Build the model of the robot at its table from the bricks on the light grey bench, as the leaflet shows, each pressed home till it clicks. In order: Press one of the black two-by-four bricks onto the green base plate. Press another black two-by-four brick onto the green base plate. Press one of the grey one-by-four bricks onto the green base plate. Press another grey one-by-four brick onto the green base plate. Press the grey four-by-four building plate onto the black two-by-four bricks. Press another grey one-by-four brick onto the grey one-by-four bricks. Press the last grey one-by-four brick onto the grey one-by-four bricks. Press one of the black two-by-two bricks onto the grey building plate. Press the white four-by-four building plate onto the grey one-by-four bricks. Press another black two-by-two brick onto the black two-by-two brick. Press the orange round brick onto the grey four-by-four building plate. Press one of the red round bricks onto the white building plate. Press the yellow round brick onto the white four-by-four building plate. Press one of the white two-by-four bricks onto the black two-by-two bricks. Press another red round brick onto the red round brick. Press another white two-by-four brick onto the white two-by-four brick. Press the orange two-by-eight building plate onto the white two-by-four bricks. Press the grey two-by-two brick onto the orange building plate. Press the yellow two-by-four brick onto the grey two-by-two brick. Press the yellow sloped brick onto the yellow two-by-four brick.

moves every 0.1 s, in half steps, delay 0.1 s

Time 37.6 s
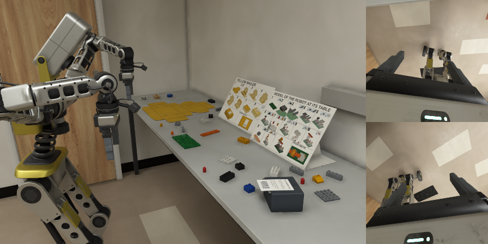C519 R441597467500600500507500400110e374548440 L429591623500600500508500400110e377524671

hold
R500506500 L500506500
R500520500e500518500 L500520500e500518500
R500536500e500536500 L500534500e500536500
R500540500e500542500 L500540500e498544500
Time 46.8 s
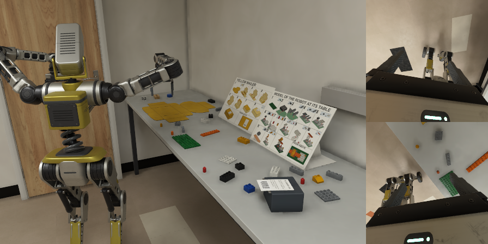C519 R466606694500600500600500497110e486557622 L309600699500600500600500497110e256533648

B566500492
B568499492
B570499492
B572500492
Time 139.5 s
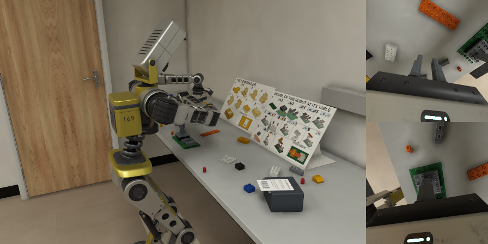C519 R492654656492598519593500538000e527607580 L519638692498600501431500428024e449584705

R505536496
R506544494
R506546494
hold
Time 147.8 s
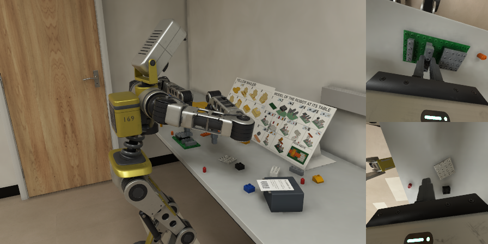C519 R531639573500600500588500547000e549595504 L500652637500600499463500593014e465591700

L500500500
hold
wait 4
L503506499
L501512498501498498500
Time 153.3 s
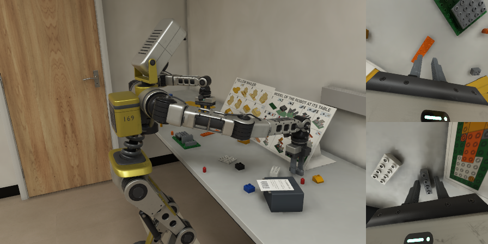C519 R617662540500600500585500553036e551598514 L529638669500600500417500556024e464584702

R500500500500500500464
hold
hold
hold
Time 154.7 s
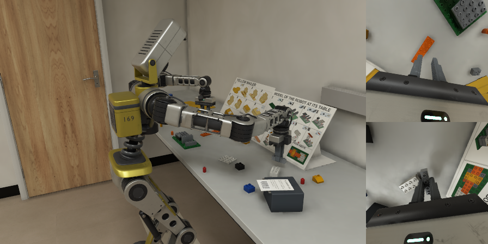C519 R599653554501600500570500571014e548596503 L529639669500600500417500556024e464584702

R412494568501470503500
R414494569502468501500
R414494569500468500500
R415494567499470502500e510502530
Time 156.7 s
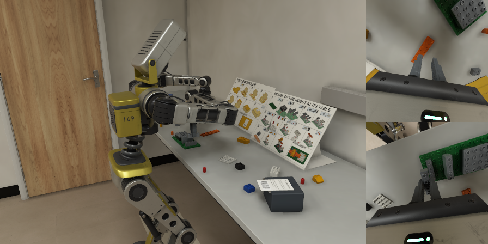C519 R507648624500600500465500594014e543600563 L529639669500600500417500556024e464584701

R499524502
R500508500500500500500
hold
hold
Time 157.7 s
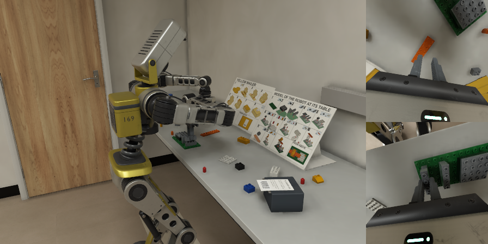C519 R505653626500600500462500593014e542602564 L529639669500600500417500556024e464584702

R500512500
R500510500
R500516500
R499522497
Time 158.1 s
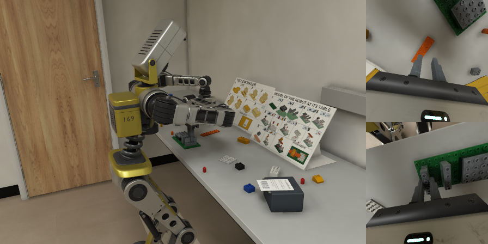C519 R505655626500600500462500593014e542603564 L529638669500600500417500556024e464584702

R499528497
R499530497
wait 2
R498516499
R500504500
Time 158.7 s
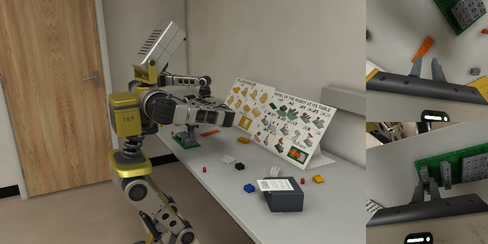C519 R505655626500600501462499593014e542603563 L528638669500600500417500556024e464584702

R500498500
R500494500
R499492502
hold
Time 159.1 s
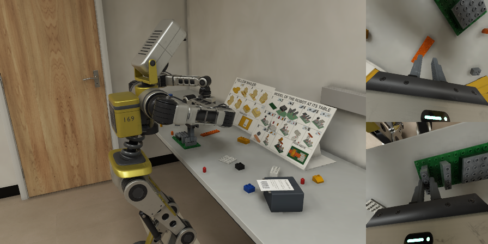C519 R505654626500600500462500593014e542603564 L529639669500600500417500556024e464584702

hold
hold
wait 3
R498502499500498500500
R498506499
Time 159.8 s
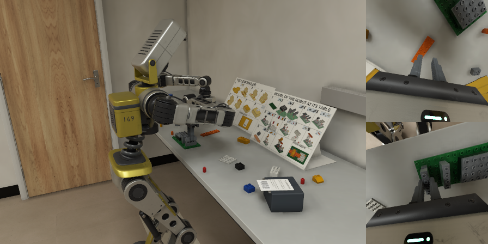C519 R505653626500600500462500593014e542603564 L529638669500600500417500556024e464584702

R500508500
R500510500
R501512498
R501514498
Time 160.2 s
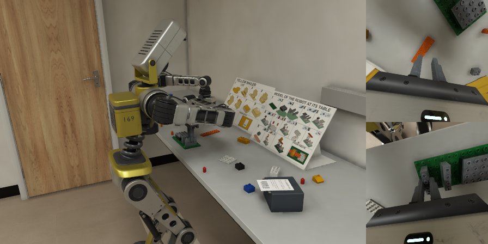C519 R505655626500600500461500592014e542603564 L529638669500600500417500556024e464584702

R501520498
R500524496
R500524496
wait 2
R501512498
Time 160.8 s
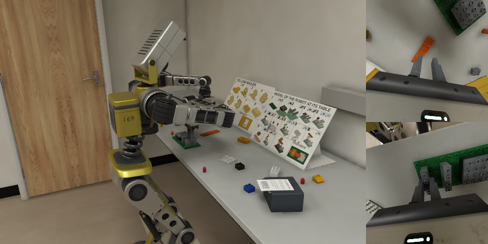C519 R505656626500600501461499592014e542604563 L528638669500600500417500556024e464584702

R501504498497500501510
R501502498
hold
hold
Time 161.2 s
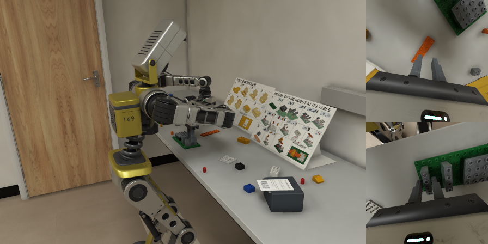C519 R505656626500600500462500592024e542604564 L529639669500600500417500556024e464584702

hold
hold
R500476500 L491500525500488500500
R504454493 L480500554500476500500
R523456467501500503500 L472500575500468500500
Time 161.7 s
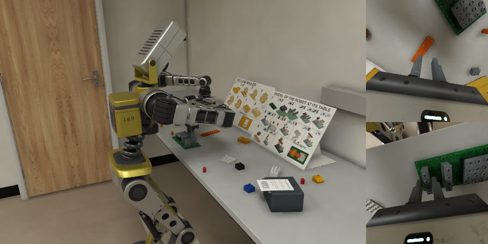C519 R505654626500600500462500592024e542603564 L528638671500600500416500554024e462584702

R545470436500500504527 L471500581500464500500
R557482420497500505500 L473500577500466500500
R558488419496498507500e531488406 L475500567500470500500
R559494417497498508500 L484502540500482500500
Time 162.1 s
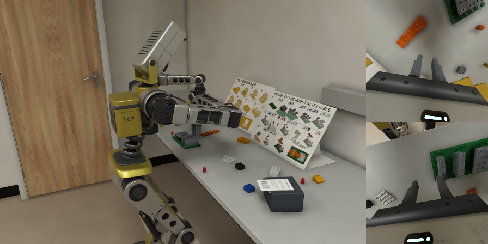C519 R514647614497600499462500592051e548600551 L522638687500600499405500531024e451585705

R560494415497500508500
R560496415496500507500 L500500500502500501500
R559496417496498507500
R559498417496500507500
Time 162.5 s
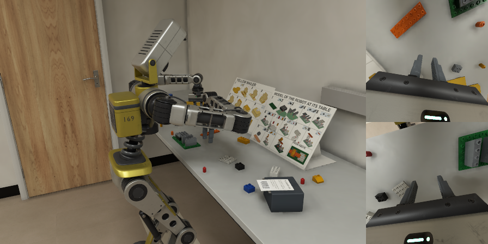C519 R527645596492600497461499592051e552599529 L519638692500600500403500523024e448585705

R559498417497500505500
R559498417497500505500
R559498417496498507500
R559500417496498507500
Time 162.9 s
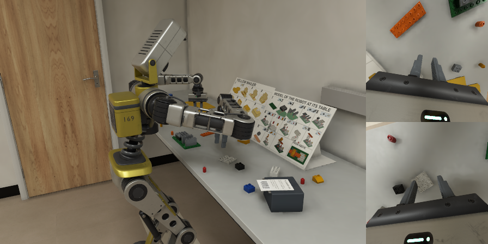C519 R540644579487599495460499592051e550597510 L519638692500600500403500523024e448585705

R559502417497500505500
R555506424497500505500
R547512433497500505500e481490459
R531524458498500503500e487496475
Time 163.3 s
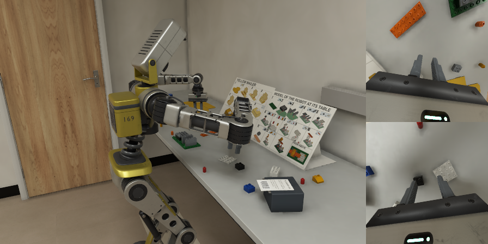C519 R553645561483598493460500592051e545595495 L519638692500600500403500523024e448585705

R514530481
R503522495
hold
hold
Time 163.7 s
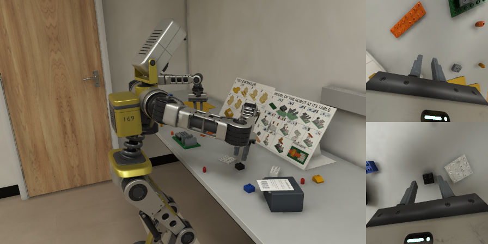C519 R558650555481598492460500592051e544595492 L519638692500600500403500523024e448584705

hold
R502528504
R504552505500502500500
R503556502
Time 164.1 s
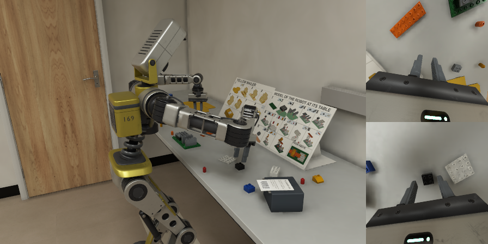C519 R558654556481598492460500592051e544596492 L519638692500600500403500523024e448584705

R502542501500502500500
R500522500
R502508501
hold
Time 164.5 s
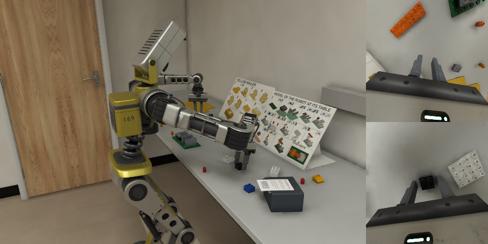C519 R558661556481598492461500592051e543600494 L519638692500600500403500523024e448585705

R500500500500500500460
R500498500500500500460
R500498500500500500467
hold
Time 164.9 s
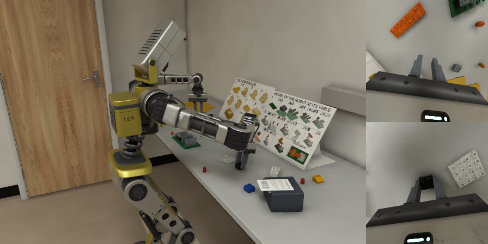C519 R558661556481598492461500592030e543600494 L519638692500600500403500523024e448585705

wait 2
R498474503500506500500
R493450512500512500500
R478444536500522500500
R460454560500532500500
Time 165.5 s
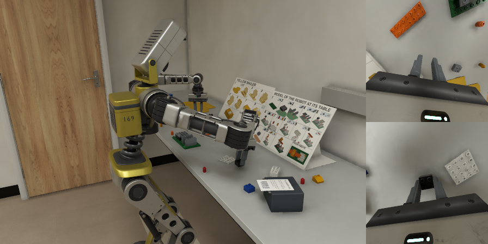C519 R558656557481598493465500594030e544598494 L519638692500600500403500523024e448584705

R450466575500536500500e522498544
R447478580500536500500e523500550
R448486583499536502500e521506556
R447490585502538501500e518510561
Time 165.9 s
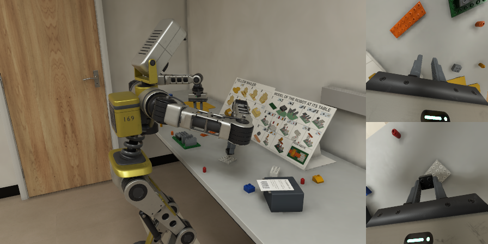C519 R548648572480598498490500599030e548598502 L519639692500600500403500523024e448585705

R447492585502538501500e516508564
R448494583500538500500
R448496583500538500500
R448496583500538500500
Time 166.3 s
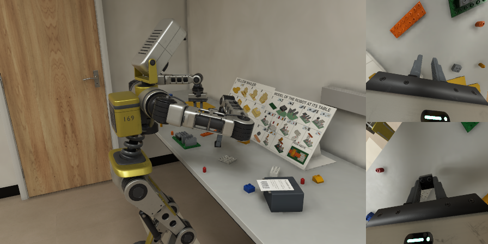C519 R536646590480598503518500598030e551599516 L519638692500600500403500523024e448584705

R448496583502536501500
R447496585502536501500
R448496583500538500500
R448496583500538500500
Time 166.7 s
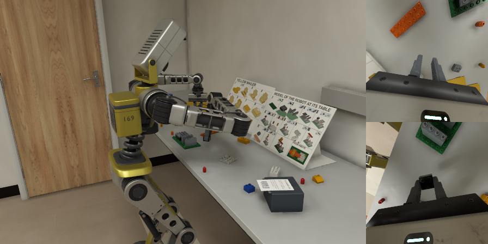C519 R524645608481598509544500590030e551602534 L519638692500600500403500523024e448584705

R448496583500538500500
R448496583502538501500
R448496583503536499500e474494583
R448498583501536498500
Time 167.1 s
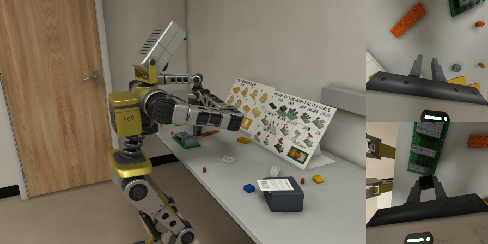C519 R512644626484598514567501574030e547602552 L519638692500600500403500523024e448584705

R448500583500538500500
R449502581502538501500
R452506576502534501500
R457514568500530500500
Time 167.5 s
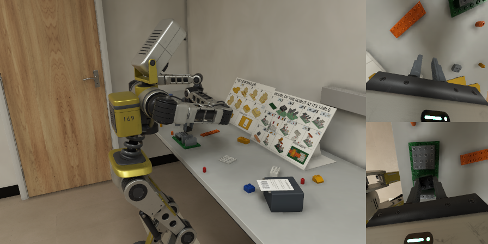C519 R500645644489598517585500552030e538601570 L519638692500600500403500523024e448585705

R473526542501522498500
R489532517
R500522504502502501500
R502508501
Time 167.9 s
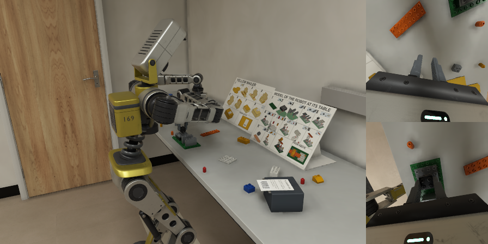C519 R494649653492598519592500538030e530603579 L519638692500600500403500523024e448585705

hold
hold
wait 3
R500506500
R498512499
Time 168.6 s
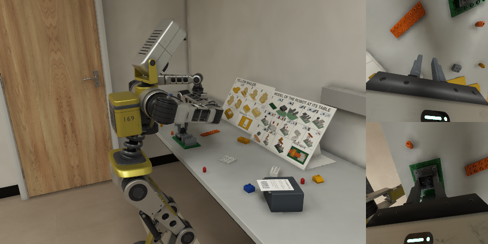C519 R494650653492598520592500538030e530604578 L519638692500600500403500523024e448585705

R498512499
R500510500
R503512499
R503516499
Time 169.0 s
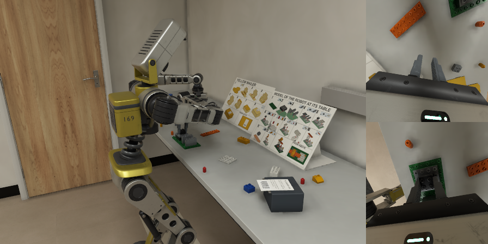C519 R493652653492598520592500538030e530605578 L519638692500600500403500523024e448585705

R504524498
R504530498
R504532498
hold
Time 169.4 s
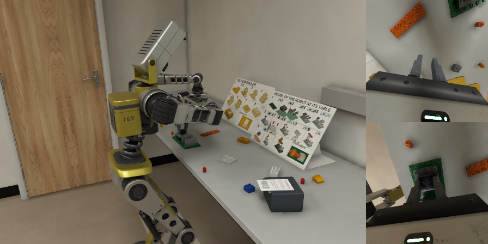C519 R493652653492597521592499538030e530605578 L519638692500600500403500523024e448584705

hold
R503518499
R503504499
R502498501
R500494500
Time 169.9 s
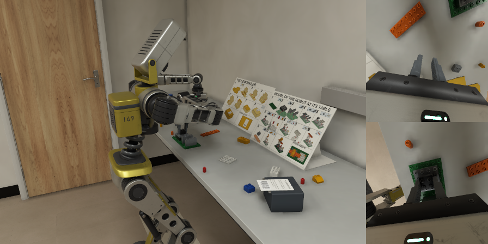C519 R493652653492598520592500538030e530605578 L519639692500600500403500523024e448585705

hold
R500496500
hold
hold
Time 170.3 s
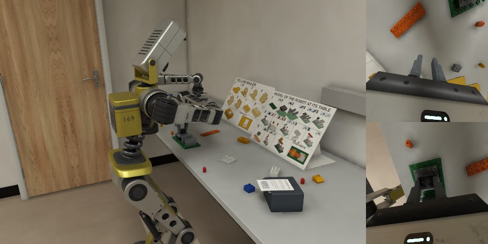C519 R494652653492598519592500538030e530605578 L519638692500600500403500523024e448585705

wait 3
R500502500
R499504502
R499508502
R500510500
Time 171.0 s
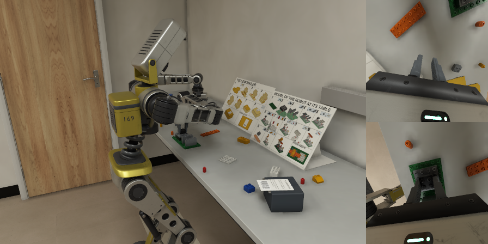C519 R494652653492598519592500538030e530605578 L519638692500600500403500523024e448585705

R501512498
R501514498
R504522498
R504526498
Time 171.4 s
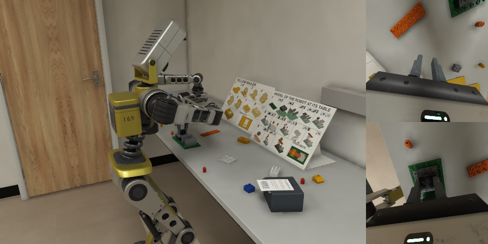C519 R493653653492598520592500538030e530605578 L519638692500600500403500523024e448584705

hold
R504524498
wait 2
R502514497e502496501
R501504498497502498510e501492503
